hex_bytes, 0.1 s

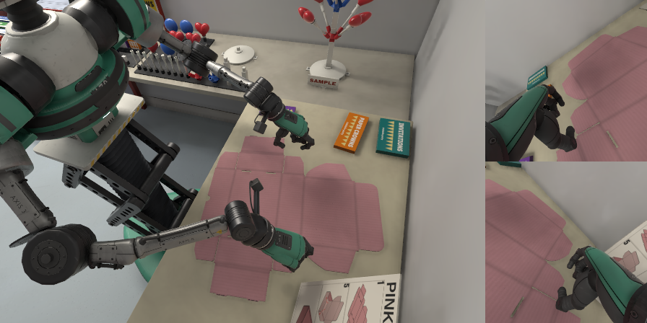R 31 717 249, -5 100 1, 98 5 -17, 26, tips 15 18 111, 16 74 111, 6 43 72, -10 40 64, -21 39 57. L 77 693 568, -5 100 0, -98 -5 18, 28, tips 15 -17 111, 16 -77 111, 6 -43 73, -10 -41 65, -22 -39 58. Base. Camera 773, -9 79 61, 99 11 0

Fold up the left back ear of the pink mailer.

80383185B800800800C297FF7CB7F27F883480280080180F8008008008008008007FF7928B7800800800A73800800800800800800800800800800800800800800800800800800
